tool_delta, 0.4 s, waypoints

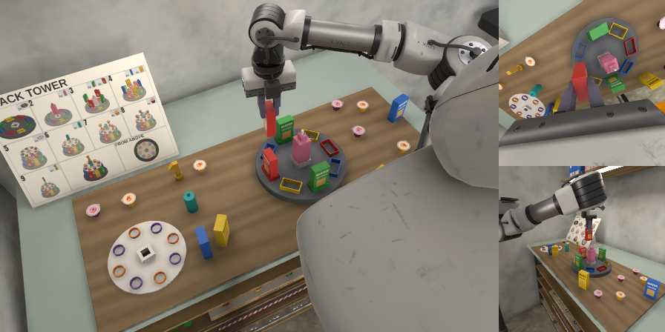R 12 636 666, 0 100 1, 98 0 20, 21. Base. Camera 862, -4 78 62, 100 6 0

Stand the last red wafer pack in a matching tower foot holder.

R505618486500499487495
